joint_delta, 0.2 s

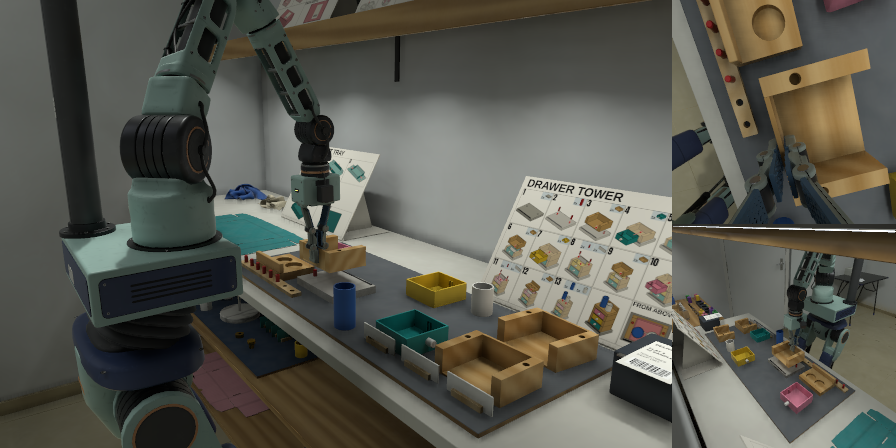R joints -43 31 -22 124 23 29 -86, 395 157 104, 1 0 -100, 100 -1 1, 4. Torso joints 405. Base. Camera -213 -849 466, 53 81 -24, 83 -55 -1

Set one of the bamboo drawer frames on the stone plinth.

R519508513511509479483496 B500500500
